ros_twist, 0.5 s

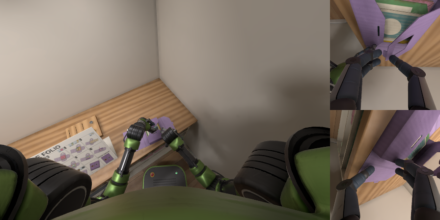R 411 -32 853, 55 30 -78, 26 83 50, 46, tips 0 -32 145, 12 31 147, -12 30 147. L 430 55 927, 22 -49 -85, 92 39 2, 17, tips 0 18 146, 12 -15 147, -12 -17 147. Base. Camera 100 -3 1667, 53 -3 -85, -6 -100 0

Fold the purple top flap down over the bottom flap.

right_twist: {linear: {x: 0.001, y: 0.000, z: 0.000}, angular: {x: 0.00, y: 0.00, z: 0.00}}
right_gripper: {position: 0.053}
right_thumb: {thumb_x: 0.000, thumb_y: 0.001, thumb_z: 0.002}
right_index: {index_x: 0.000, index_y: 0.000, index_z: 0.000}
right_middle: {middle_x: 0.000, middle_y: 0.000, middle_z: 0.000}
left_twist: {linear: {x: -0.014, y: -0.006, z: -0.036}, angular: {x: -0.28, y: 0.66, z: 0.00}}
left_gripper: {position: 0.008}
left_thumb: {thumb_x: 0.000, thumb_y: -0.011, thumb_z: -0.004}
left_index: {index_x: 0.000, index_y: 0.011, index_z: -0.003}
left_middle: {middle_x: 0.000, middle_y: 0.009, middle_z: -0.001}
cmd_vel: {linear: {x: 0.000, y: 0.000}, angular: {z: 0.000}}
